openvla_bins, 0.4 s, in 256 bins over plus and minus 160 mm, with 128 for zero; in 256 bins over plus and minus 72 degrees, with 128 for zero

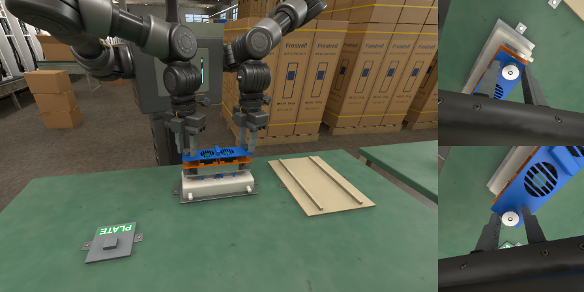R -97 13 616, -2 87 49, 90 22 -37, 35. L 89 -2 650, -2 87 48, 53 42 -74, 35. Base. Camera 472, 2 -88 -48

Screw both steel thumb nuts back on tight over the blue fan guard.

128 128 128 130 53 87 80 128 128 128 130 54 87 80 128 128 128
